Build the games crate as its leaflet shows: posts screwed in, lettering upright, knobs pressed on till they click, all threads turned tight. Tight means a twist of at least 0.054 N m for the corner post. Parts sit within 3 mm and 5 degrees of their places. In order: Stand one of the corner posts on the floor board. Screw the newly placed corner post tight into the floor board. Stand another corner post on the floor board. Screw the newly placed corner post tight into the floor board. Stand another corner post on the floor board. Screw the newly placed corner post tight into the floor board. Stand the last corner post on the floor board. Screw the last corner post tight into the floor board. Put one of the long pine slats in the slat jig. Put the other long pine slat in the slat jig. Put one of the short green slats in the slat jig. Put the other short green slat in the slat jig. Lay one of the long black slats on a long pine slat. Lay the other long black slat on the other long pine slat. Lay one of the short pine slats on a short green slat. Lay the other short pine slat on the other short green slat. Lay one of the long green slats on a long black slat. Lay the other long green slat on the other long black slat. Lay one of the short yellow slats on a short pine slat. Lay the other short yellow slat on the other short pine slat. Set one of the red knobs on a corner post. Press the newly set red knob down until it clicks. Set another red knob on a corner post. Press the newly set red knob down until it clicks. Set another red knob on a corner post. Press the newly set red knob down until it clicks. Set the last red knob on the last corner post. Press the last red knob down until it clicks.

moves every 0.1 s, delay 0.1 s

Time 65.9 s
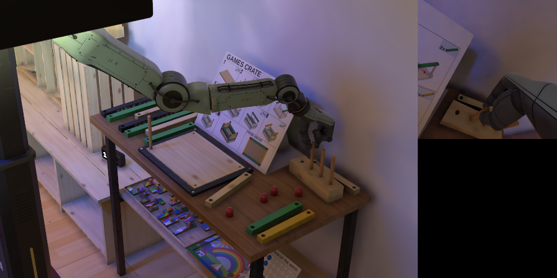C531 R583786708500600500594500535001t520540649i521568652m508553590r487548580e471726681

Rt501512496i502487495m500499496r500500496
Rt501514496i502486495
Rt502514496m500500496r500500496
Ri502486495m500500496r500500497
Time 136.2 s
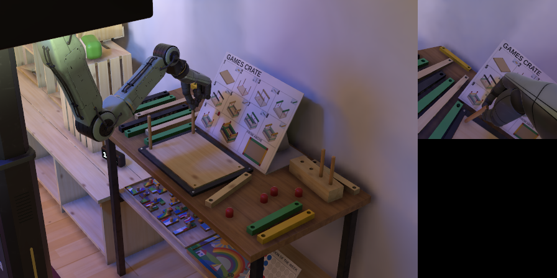C531 R486787777501600500581500559000t515546649i523566650m508554585r486551575e412759693

Rt505496500i498503500
Rt505494500i499505500
Rt504493500i499507500
Rt501496500i501505500
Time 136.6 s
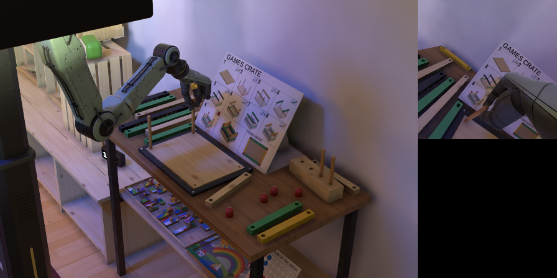C531 R486787777500600500581500559002t518540649i522569650m508554585r486551575e412759693

Rt494500500i505502500
Rt489504500i510497500
Rt488507500i511494500
Rt493507500i507493500
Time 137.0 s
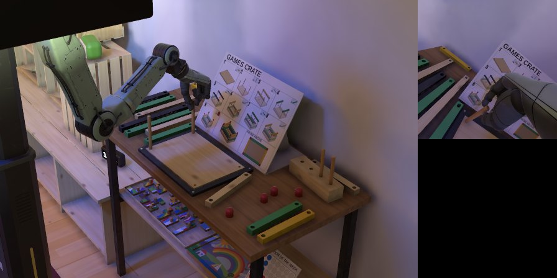C531 R486786777501600500581500559002t511540649i530571650m508554585r486551575e412759693

Rt500508500i500493499
Rt506508500i496492499
Rt508508499i495492498
Rt508504500i497495499
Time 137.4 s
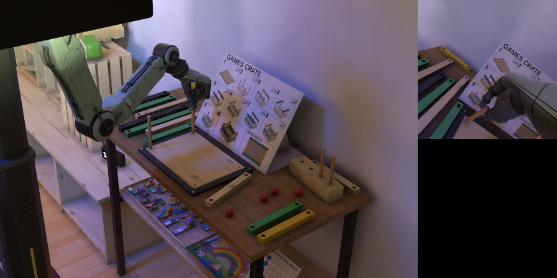C531 R486786777501600500581500559000t509549649i531563650m508554585r486551575e412759693

Ri497496498
Rt507502499i497496498
Rt507503499i496496498
Rt508503498
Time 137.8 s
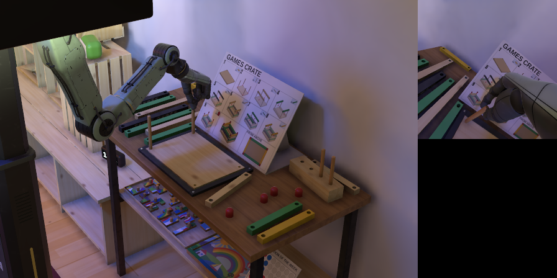C531 R486786777501600500581499559000t512548649i528565651m508554585r486551575e412759693

Rt508503498i496495497
Rt509504498
Ri498494498
Rt508505499
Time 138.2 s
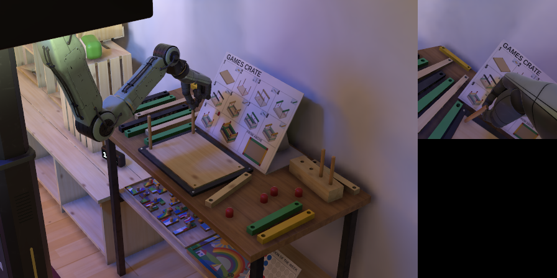C531 R486787777501600500581500559000t515546648i523565650m508554585r486551575e412759693

Rt505495501i498504501
Rt505492501i499508500
Rt504493501
Rt498497500i503504500
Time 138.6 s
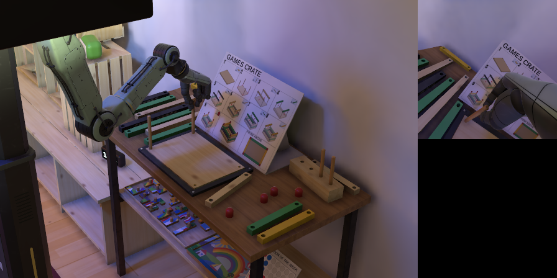C531 R486787777500600500581500559003t519540649i522570650m508554585r486551575e412759693

Rt491502500i508499500
Rt488506500i511495500
Rt490507500i509493500
Rt497507500i503493500
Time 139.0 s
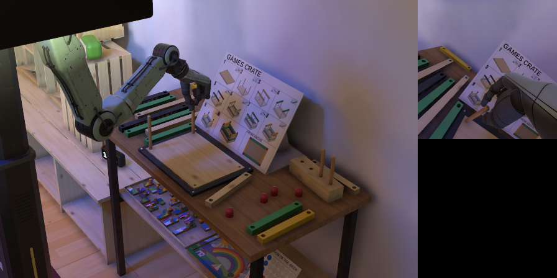C531 R486786777501600500581500559001t509542649i532569650m508554585r486551575e412759693

Rt504508499i498492499
Rt508509499i495491498
Rt508505500i495494499
Rt506502500
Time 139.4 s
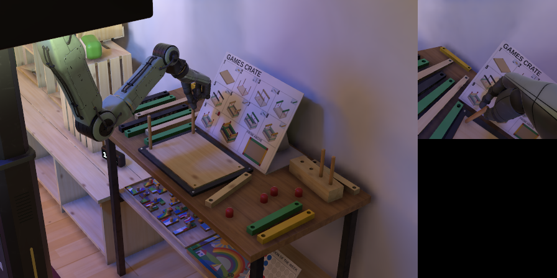C531 R486786777501600500581500559000t510550649i531563651m508554585r486551575e412759693

Rt506502500i497496498
Rt507503499
Rt508504498i497495497
Rt509504498i496495497
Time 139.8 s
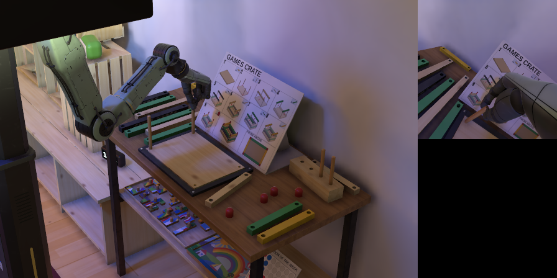C531 R486786777501600500581500559000t512547649i528565651m508554585r486551575e412759693

Rt508504498i496495497
Rt509505498
Ri499494498
Rt505496501i498503501
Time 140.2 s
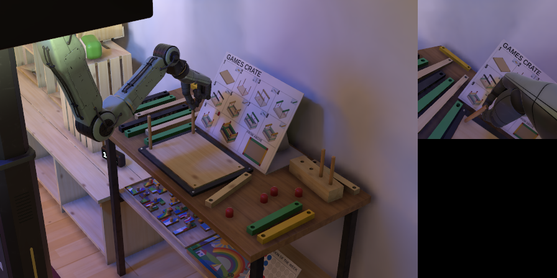C531 R486787777501600500581500559000t515546648i523566650m508554585r486551575e412759693

Rt505493501i499506501
Rt504492501i499507501
Rt500496500i502505500
Rt493500500i506501500
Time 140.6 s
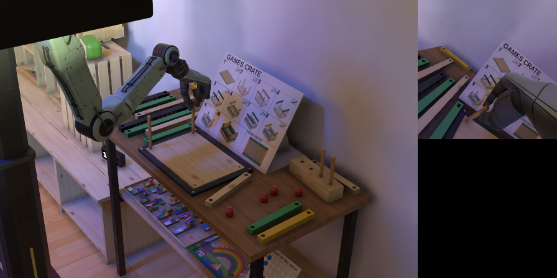C531 R485786777501600500581500559005t519538649i521572651m508554585r486551575e412759693

Rt488505500i510496500
Rt488507500i510494500
Rt494508500i505493500
Rt502508500i500493499
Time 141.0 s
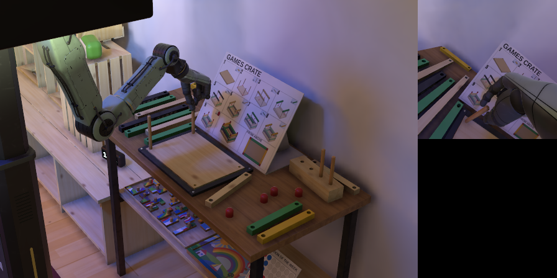C531 R486786777501600500581500559000t506543650i533568651m508554585r486551575e412759693

Rt508509499i496491498
Rt509508499i496492498
Rt507504499i496495498
Rt507503499
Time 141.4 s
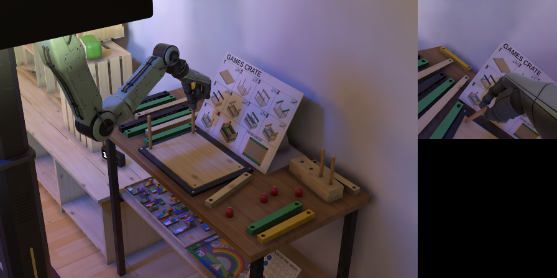C531 R486786777501600500581500559000t510549649i531563651m508554585r486551575e412759693

Rt507503499i497496498
Rt508503499i497495498
Rt508504499i496495498
Rt508503498i496495497
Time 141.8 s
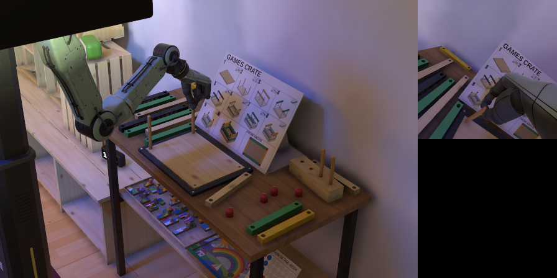C531 R486787777501600500581500559000t514548649i527565651m508554585r486551575e412759693

Rt508504498i496495497
Rt508505498
hold
Rt504494501i499505501
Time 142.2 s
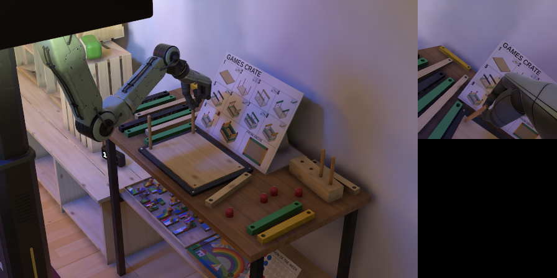C531 R486787777501600500581500559000t516546648i522565650m508554585r486551575e412759693

Rt504492501i499508501
Rt503493501i500507501
Rt496498500i504503500
Rt490502500i509498500
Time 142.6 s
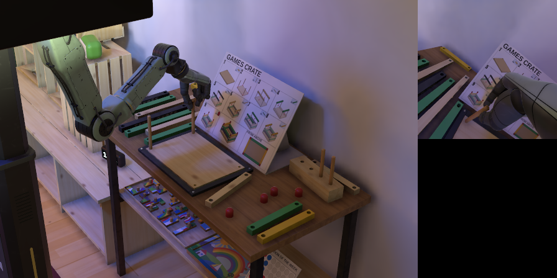C531 R485786777501600500581500559005t519538649i522572651m508554585r486551575e412759693

Rt488506500i511494500
Rt492508500i508493500
Rt499508499i502493499
Rt505508499i497492498
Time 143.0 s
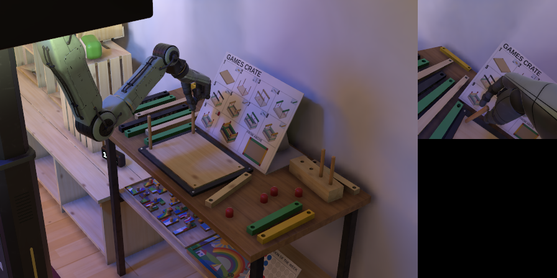C531 R486786777501600500581500559000t506544650i534566651m508554585r486551575e412759693

Rt508508499i495491498
Rt508504500i496495499
Rt507503500
Rt507503499i497496498
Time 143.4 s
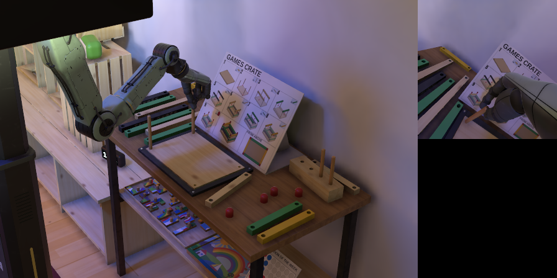C531 R486786777501600500581499559000t511549649i530563651m508554585r486551575e412759693

Rt507503499
Rt508503498i496495497
Rt507503499i496495498
Rt508503499i496495498
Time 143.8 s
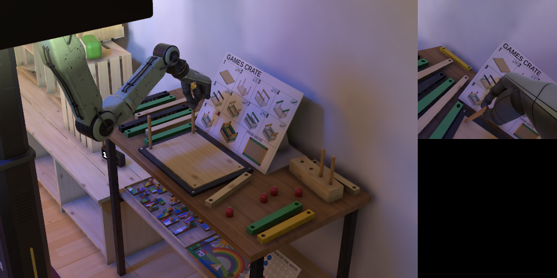C531 R486787777501600500581500559000t514548648i526565650m508554585r486551575e412759693

R499501500t508504499i497495498
hold
Rt505494501i499504501
Rt504492501i499507501
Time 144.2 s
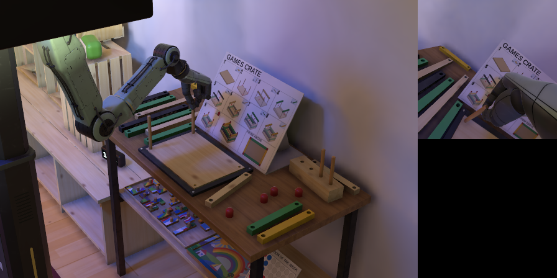C531 R486787777501600500581500559000t516547648i522565650m508554585r486551575e412759693

Rt504492500i499507500
Rt499497500i502504500
Rt492501500i507500500
Rt488505500i511496500
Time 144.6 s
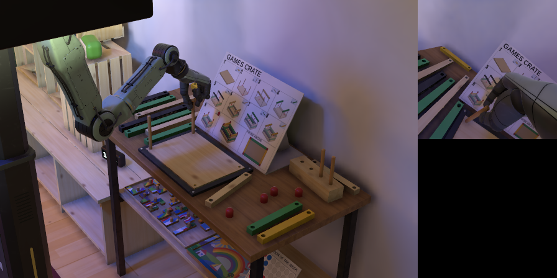C531 R485787777501600500581500559005t518538649i523572651m508554585r486551575e412759693

Rt489507500i510494500
Rt496507500i505493500
Rt503508500i499492499
Rt508509499i495491497
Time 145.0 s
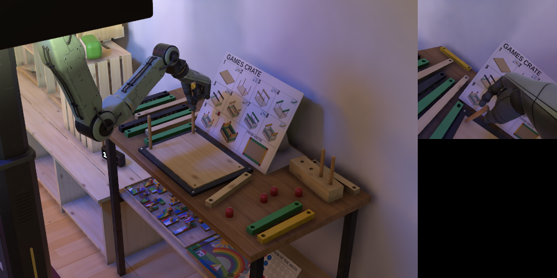C531 R486787777501600500581500559000t507546649i534566651m508554585r486551575e412759693

Rt509505500i495494498
hold
Rt507503499i497496498
Rt507504499i497495498
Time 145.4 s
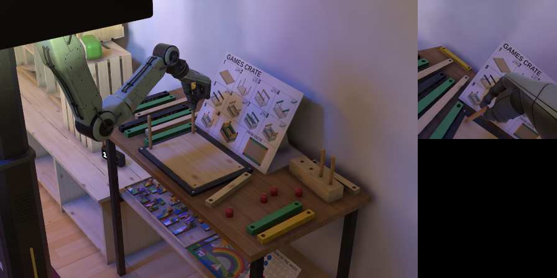C531 R486787777501600500581500559000t511548650i530564651m508554585r486551575e412759693

Rt508504498i497495497
Rt509504498i497495497
Rt508504498i496495498
Rt508505498
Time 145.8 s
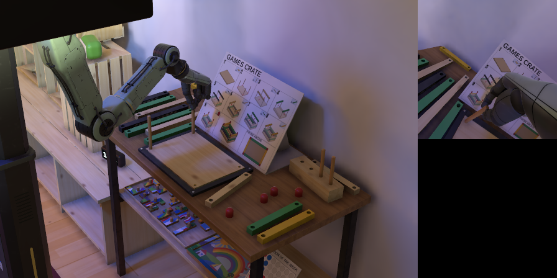C531 R486787777501600500581500559000t514546649i526566650m508554585r486551575e412759693

Rt508506498i498494498
Rt505497501i498503501
Rt505494501i499505501
Rt505493501i499507501
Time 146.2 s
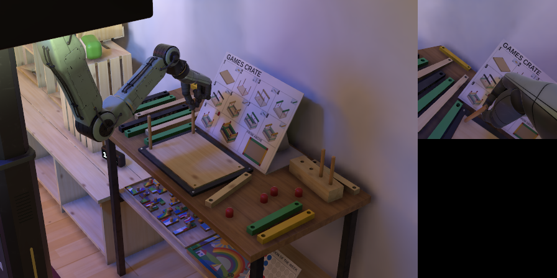C531 R486787777501600500581500559000t516544649i522567651m508554585r486551575e412759693

Rt501496500i501505500
Rt494499500i505502500
Rt489503500i510497500
Rt488507500i511494500
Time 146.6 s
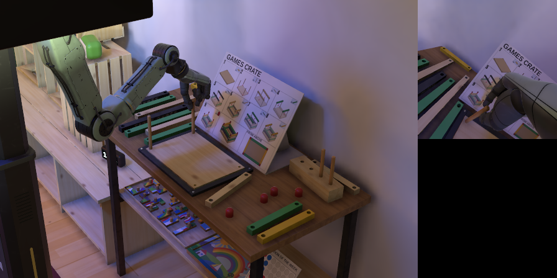C531 R486787777501600500581500559005t515538649i525572651m508554585r486551575e412759693

Rt493508499i507493499
Rt500508499i500493498
Rt506508499i496492498
Rt508508499i495492498
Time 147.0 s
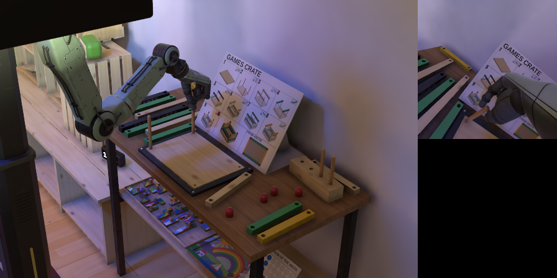C531 R486787777501600500581500559000t507547649i533564650m508554585r486551575e412759693

Rt508504500i497495499
Ri497496499
Rt507502499i497496498
Rt507503499
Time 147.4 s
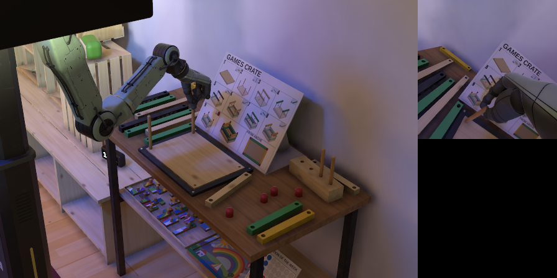C531 R486786777501600500581499559000t511549649i529564651m508554585r486551575e412759693

Rt508503499i496495498
Rt507502499i496495498
Rt508503499i496495498
Rt508504498
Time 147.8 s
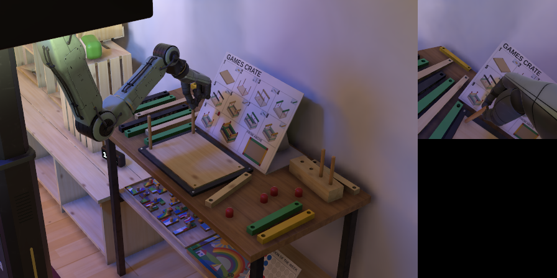C531 R486787777501600500581500559000t515547649i524566651m508554585r486551575e412759693

Rt508505498
Rt504495500i499504500
Rt504492501i499507500
Rt503492501i499507500
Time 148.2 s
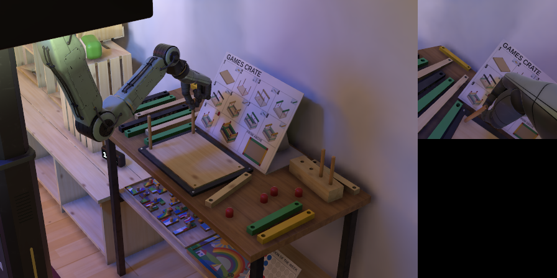C531 R486787777501600500581500559000t517543648i522567650m508554585r486551575e412759693

Rt498497500i503504500
Rt491502500i508499500
Rt488506500i511495500
Rt490507500i509494500
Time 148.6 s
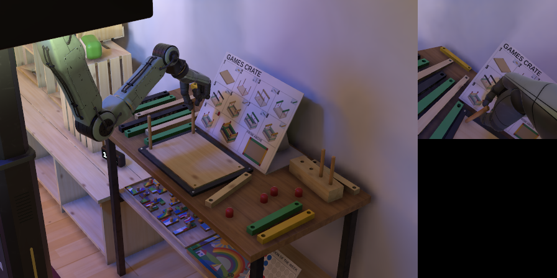C531 R486787777501600500581500559004t513539649i527571650m508554585r486551575e412759693

Rt497507500i503494500
Rt504508500i498492499
Rt508509499i495491498
Rt508505500i496494499
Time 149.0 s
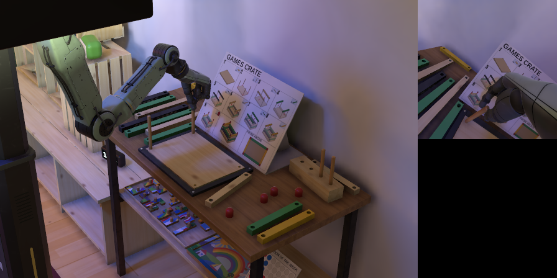C531 R486787777501600500581500559000t509548649i532563650m508554585r486551575e412759693

Rt507503500
Ri498496498
Rt507503499i497496498
Rt508503498i496495497
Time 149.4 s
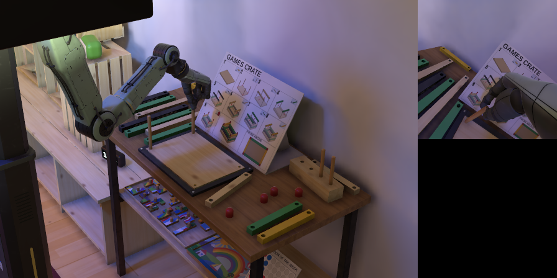C531 R486787777501600500581499559000t511548649i529564651m508554585r486551575e412759693

Rt509504498i496495497
Rt509504498i496495497
Rt509505498
hold
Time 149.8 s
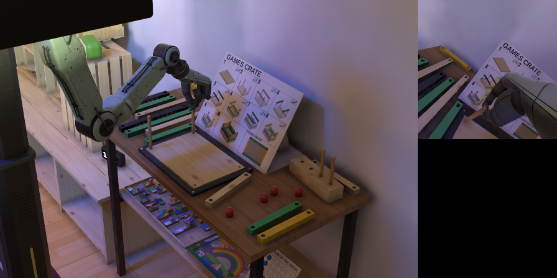C531 R486787777501600500581500559000t514546648i523566650m508554585r486551575e412759693

Rt505496501i498503501
Rt505493501i499506501
Rt505492501i499507501
Rt500496500i501505500
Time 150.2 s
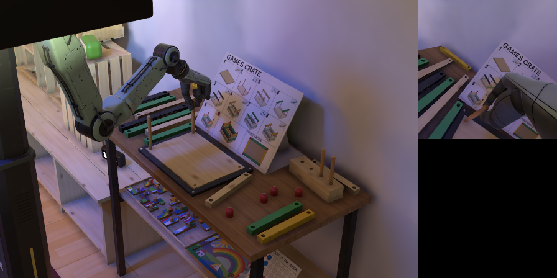C531 R486787777500600500581500559002t519540649i522569650m508554585r486551575e412759693

Rt493500500i506501500
Rt488505500i510497500
Rt489508500i511494500
Rt494508500i506493500
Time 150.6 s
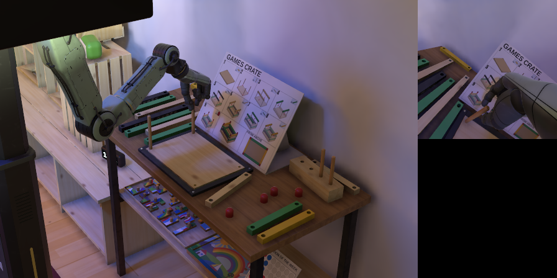C531 R486787777501600500581500559002t510540649i530571651m508554585r486551575e412759693

Rt502508499i500492499
Rt507509499i495491498
Rt508508499i495491498
Rt506502500i496495499
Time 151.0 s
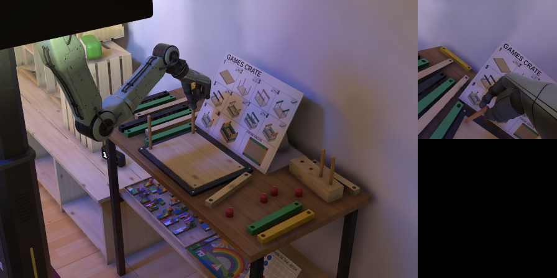C531 R486787777501600500581500559000t510550649i531563650m508554585r486551575e412759693

Rt506502500i497496498
Rt507502499
Rt508503498i497496497
Rt509503498i497495497
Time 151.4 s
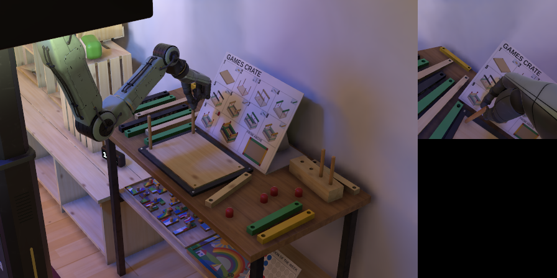C531 R486787777501600500581500559000t512548649i528565651m508554585r486551575e412759693

Rt507503499i496495498
Rt508504499i497495498
Ri498494498
Rt508505498
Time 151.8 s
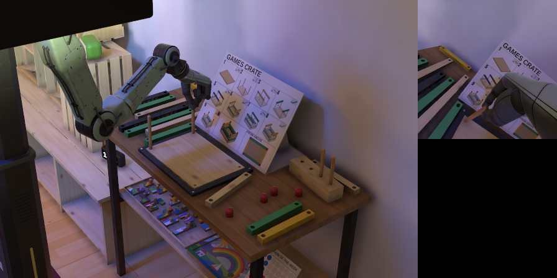C531 R486787777501600500581500559000t516547648i523566650m508554585r486551575e412759693

Rt504494501i498505501
Rt504491501i498508501
R498501502t503492501i500507500
Rt497497500i504503500
